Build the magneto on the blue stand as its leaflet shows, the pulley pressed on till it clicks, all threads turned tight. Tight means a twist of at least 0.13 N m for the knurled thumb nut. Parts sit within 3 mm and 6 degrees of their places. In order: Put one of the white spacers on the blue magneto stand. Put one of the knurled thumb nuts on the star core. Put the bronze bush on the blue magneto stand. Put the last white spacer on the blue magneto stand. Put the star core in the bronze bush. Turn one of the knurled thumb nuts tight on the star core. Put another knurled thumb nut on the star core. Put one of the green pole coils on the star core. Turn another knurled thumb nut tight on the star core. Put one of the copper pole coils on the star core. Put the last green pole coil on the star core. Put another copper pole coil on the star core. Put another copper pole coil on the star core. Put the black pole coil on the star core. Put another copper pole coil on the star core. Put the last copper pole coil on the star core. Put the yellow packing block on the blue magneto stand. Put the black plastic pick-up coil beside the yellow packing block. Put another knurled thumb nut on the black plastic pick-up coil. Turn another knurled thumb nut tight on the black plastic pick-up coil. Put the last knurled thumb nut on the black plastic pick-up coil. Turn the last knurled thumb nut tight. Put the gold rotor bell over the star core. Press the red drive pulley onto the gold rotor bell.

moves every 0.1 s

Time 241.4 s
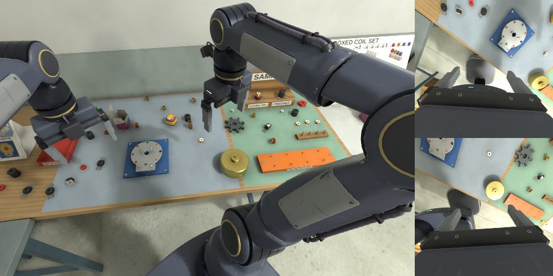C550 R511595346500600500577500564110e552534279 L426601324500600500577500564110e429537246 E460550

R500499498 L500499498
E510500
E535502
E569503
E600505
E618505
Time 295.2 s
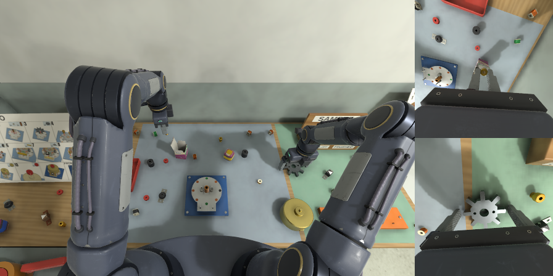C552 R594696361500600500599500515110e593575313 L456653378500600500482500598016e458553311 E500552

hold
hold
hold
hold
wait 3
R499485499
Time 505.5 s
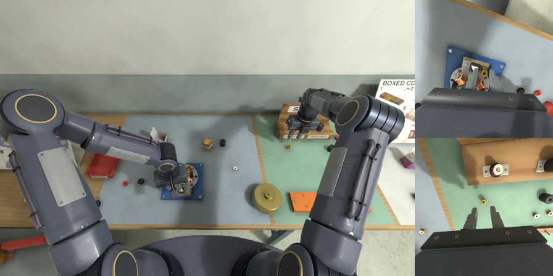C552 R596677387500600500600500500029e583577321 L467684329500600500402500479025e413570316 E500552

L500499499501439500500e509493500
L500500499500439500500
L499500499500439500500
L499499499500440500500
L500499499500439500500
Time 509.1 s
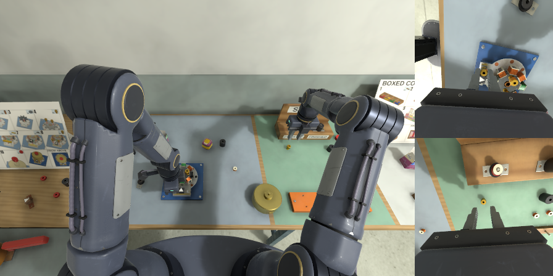C552 R595677387500600500600500500029e583578321 L467684329500600500498500600017e459550308 E500552

L499500500500561500500
L499500500500561500500e475504507
L499500500500561500500
L499500500499562500500
L499500500499561500500
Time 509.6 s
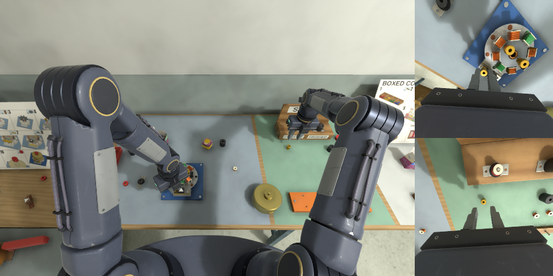C552 R596677387500600500600500500029e583578321 L467684329500600500589500546017e447552311 E500552

L500500500500560500500
L500500500500560500500
L500500500500560500500
L500500500500562499500
L500500500500561499500
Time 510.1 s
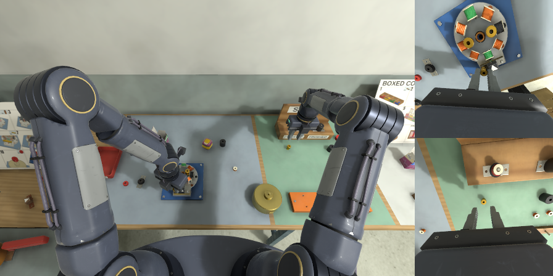C552 R596677387500600500600500500029e583578321 L467684329500600499581500441017e436555313 E500552

L501500500500560500500
L501500500500560500500
L501500500500562499500
L501500500500561499500
L501500499500561499500e480513503
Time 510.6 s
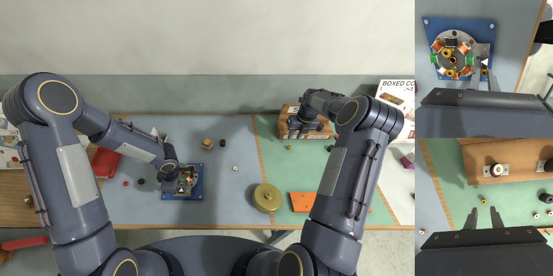C552 R596677387500600500600500500029e583578321 L467684329499600500485500401017e426560315 E500552

L501500499500562499500
L501500499500560500500
L501500499500562500500
L501500499500560500500
L501500499499561500500
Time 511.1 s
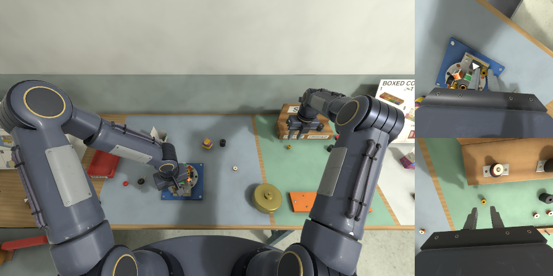C552 R596677387500600500600500500029e583577321 L467684330500600500405500468017e419565315 E500552

L500500498499562500500e486513503
L500500498500562500500
L500500498500561500500e486513502
L500500498500560500500
L500499499499561500500e486515502
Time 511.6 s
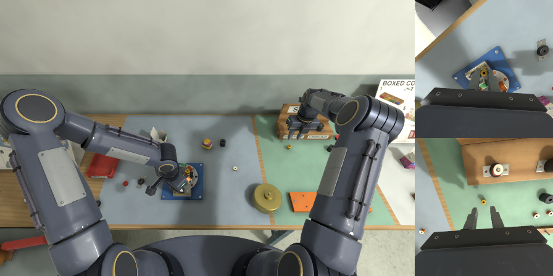C552 R596677387500600500600500500029e583577321 L467684329500600500430499571017e412571316 E500552

L500499499499548500500
L499499499500525500500e491510501
L499499499500507500500
hold
hold
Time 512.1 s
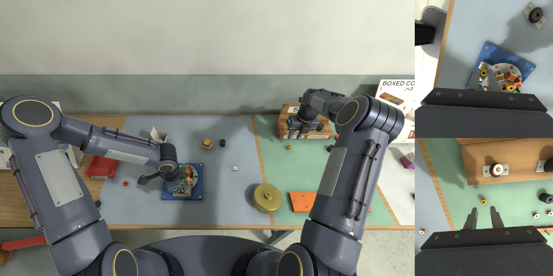C552 R596677387500600500600500500029e583577321 L467684329500600500467500594017e409575317 E500552

L499499499500500500510
L499499499500500500508
hold
hold
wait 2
L500500499500487500500
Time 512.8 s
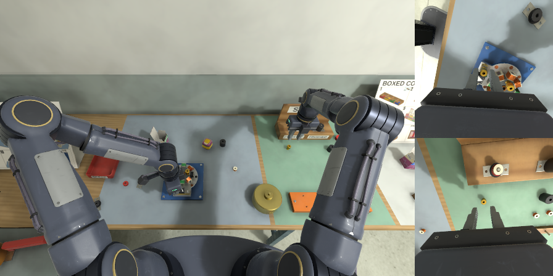C552 R596677387500600500600500500029e583577321 L467684329499600500467500594025e409575317 E500552

L500500499500463500500
L500499499500445500500
L500499499500439500500
L500499499501438500500e507493499
L500499499501439500500
